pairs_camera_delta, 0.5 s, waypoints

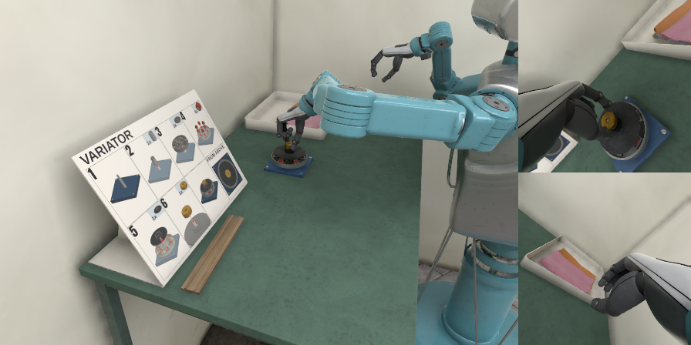R 430 -345 1307, -29 71 64, -79 -55 27, 24, tips 15 27 124, 21 66 125, 4 66 125. L 94 -89 1121, 0 86 50, 88 24 -41, 7, tips 1 -31 124, 30 -60 126, 7 -45 69. Base. Camera 565, 0 -86 -50

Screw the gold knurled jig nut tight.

R: position x=+0 y=+0 z=+0 thumb thumb_x=+0 thumb_y=+0 thumb_z=+0 middle middle_x=+0 middle_y=-1 middle_z=+0 | L: position x=+0 y=+1 z=+0 grip=+11 thumb thumb_x=+5 thumb_y=+9 thumb_z=+0 index index_x=-6 index_y=-9 index_z=+0 middle middle_x=+0 middle_y=+0 middle_z=-1
